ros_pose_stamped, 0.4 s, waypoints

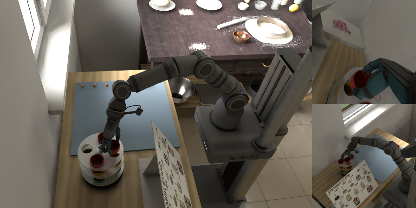R 588 178 215, -8 5 -100, 60 80 -1, 45, tips 12 11 104, 18 69 105, 4 69 105. Base. Camera 588 807 1095, -16 -68 -72, -99 15 8
pose: {position: {x: 0.5879, y: 0.1776, z: 0.2152}, orientation: {x: -0.318, y: -0.947, z: -0.010, w: 0.045}}
gripper: {position: 0.0448}
thumb: {thumb_x: 0.0124, thumb_y: 0.0113, thumb_z: 0.1042}
index: {index_x: 0.0181, index_y: 0.0687, index_z: 0.1051}
middle: {middle_x: 0.0035, middle_y: 0.0688, middle_z: 0.1051}
base: {forward: 0.0000, left: 0.0000, turn_left: 0.000}

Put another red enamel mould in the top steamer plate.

pose: {position: {x: 0.5829, y: 0.1743, z: 0.2048}, orientation: {x: -0.321, y: -0.946, z: -0.013, w: 0.043}}
gripper: {position: 0.0298}
thumb: {thumb_x: 0.0136, thumb_y: 0.0254, thumb_z: 0.1022}
index: {index_x: 0.0173, index_y: 0.0599, index_z: 0.1043}
middle: {middle_x: 0.0033, middle_y: 0.0630, middle_z: 0.1041}
base: {forward: 0.0000, left: -0.0007, turn_left: 0.000}
